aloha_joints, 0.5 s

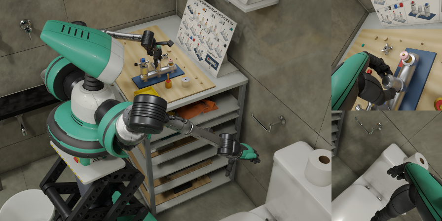R joints 24 147 -51 128 -2 13 124, 361 -468 933, 0 0 -100, 100 0 0, 96, tips 15 -12 123, 21 106 124, 4 106 125, -13 107 122, -28 104 102. L joints 108 57 -96 112 57 -93 95, 547 256 938, 0 0 -100, -75 -66 0, 25, tips 15 -24 124, 24 -64 126, 6 -63 125, -10 -43 56, -22 -42 50. Torso joints 201. Base. Camera -407 -1041 2045, 45 59 -67, 77 -63 -4
[1.878, 0.990, -1.668, 1.949, 0.998, -1.620, 1.659, 0.26, 0.015, -0.024, 0.124, 0.024, -0.064, 0.126, 0.006, -0.063, 0.125, -0.010, -0.043, 0.056, -0.022, -0.042, 0.050, 0.417, 2.566, -0.889, 2.230, -0.035, 0.220, 2.163, 1.00, 0.015, -0.012, 0.123, 0.021, 0.106, 0.124, 0.004, 0.106, 0.125, -0.013, 0.107, 0.122, -0.028, 0.104, 0.102, 0.201, 0.000, 0.000, 0.000]

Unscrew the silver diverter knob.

[1.873, 1.037, -1.659, 1.977, 0.991, -1.531, 1.529, 0.32, 0.014, -0.021, 0.125, 0.023, -0.067, 0.126, 0.006, -0.067, 0.125, -0.010, -0.043, 0.056, -0.021, -0.041, 0.051, 0.419, 2.568, -0.889, 2.233, -0.034, 0.219, 2.163, 1.00, 0.015, -0.012, 0.123, 0.021, 0.106, 0.124, 0.004, 0.106, 0.125, -0.013, 0.107, 0.122, -0.028, 0.104, 0.102, 0.201, 0.000, 0.000, 0.000]
